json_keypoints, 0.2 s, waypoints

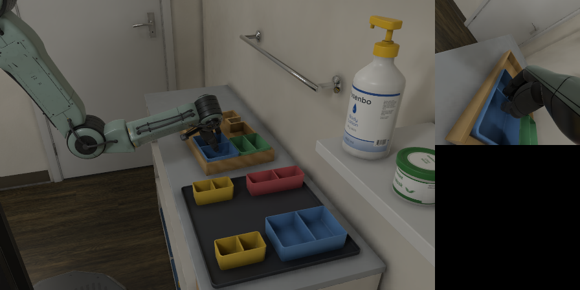R 634 49 50, 36 7 -93, 5 99 9, 3, tips 19 44 149, 31 65 150, 8 66 150, -14 51 68. Base. Camera 226 -994 686, 33 81 -49, 92 -38 -1
{"arm": {"points": [591.0, 41.1, 161.3, 633.2, 38.2, 48.4, 634.4, 60.6, 50.6], "thumb": [18.8, 43.9, 148.5], "index": [31.3, 64.8, 150.5], "middle": [8.2, 66.3, 149.9], "ring": [-14.2, 51.4, 67.8]}, "base": [0.0, 0.0, 0.000]}

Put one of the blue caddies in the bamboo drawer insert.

{"arm": {"points": [591.0, 39.0, 182.0, 632.7, 34.1, 68.9, 634.5, 59.6, 71.3], "thumb": [18.8, 40.9, 148.5], "index": [31.3, 67.8, 150.5], "middle": [8.2, 69.2, 150.0], "ring": [-14.2, 51.4, 67.7]}, "base": [0.1, 0.0, 0.000]}
